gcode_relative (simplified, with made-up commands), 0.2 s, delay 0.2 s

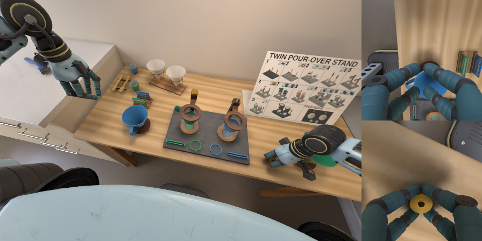R 338 -341 796, 0 0 -100, -38 92 0, 1, tips 19 -9 130, 19 8 130, -19 10 130, -19 -11 131. L 364 382 1020, -1 0 -100, 100 -1 -1, 3, tips 19 10 131, 19 -10 131, -19 -10 131, -19 10 131. Base. Head 12 57. Camera 120 14 1338, 53 11 -84, 20 -98 0

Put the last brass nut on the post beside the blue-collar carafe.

T1 G91 G1 X1.7 Y1.0 Z20.8 A0.0 B0.1 C2.5 S0.0
T1 M100 (index) 0.0 1.0 0.0
T2 G91 G1 X0.0 Y0.0 Z0.0 A0.0 B0.0 C0.0 S3.2
